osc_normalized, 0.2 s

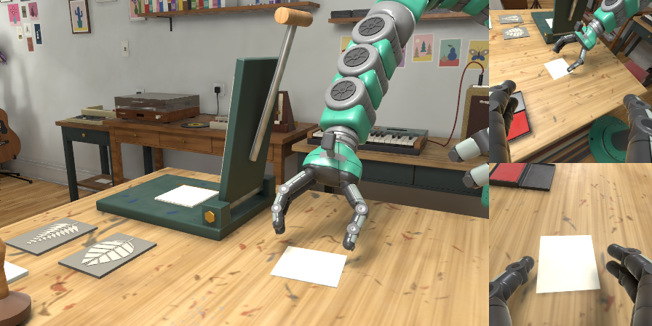R 678 79 48, 41 60 -69, 87 -49 10, 89, tips 0 -54 146, 12 53 147, -12 53 147. L 556 308 230, 29 -75 -59, -89 -44 12, 126, tips 0 75 145, 12 -74 147, -12 -74 147. Camera 837 637 308, -10 -96 -26, -99 10 -1

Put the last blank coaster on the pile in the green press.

[0.013, 0.029, -0.050, 0.000, 0.000, 0.000, -0.42, 0.000, 0.000, 0.000, 0.000, 0.000, 0.000, 0.000, 0.000, 0.000, 0.000, 0.000, 0.000, 0.000, 0.000, 0.000, -1.00, 0.000, 0.000, 0.000, 0.000, 0.000, 0.000, 0.000, 0.000, 0.000]
